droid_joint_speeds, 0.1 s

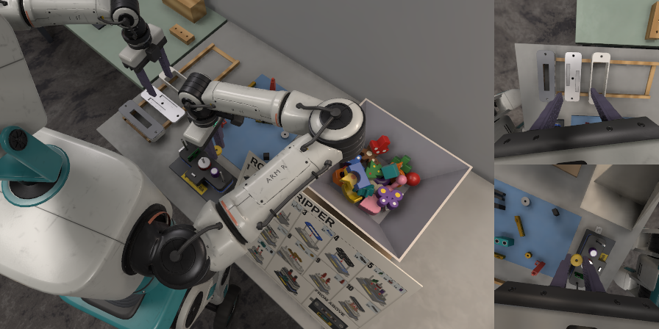R joints 100 34 -106 121 -88 77 3, 357 -108 110, 1 0 -100, -99 12 0, 29. L joints 104 29 -110 89 -77 77 -44, 500 139 132, 0 0 -100, 98 -18 0, 70. Torso joints 368. Base. Camera 17 -390 900, 37 21 -90, 36 -93 -7

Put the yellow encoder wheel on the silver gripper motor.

[0.24, -0.27, 0.05, 0.15, 0.24, -0.03, 0.37, 1.00, 0.03, 0.00, 0.01, 0.00, 0.02, 0.03, 0.00, 0.45, -0.015, 0.000, 0.000, 0.00]
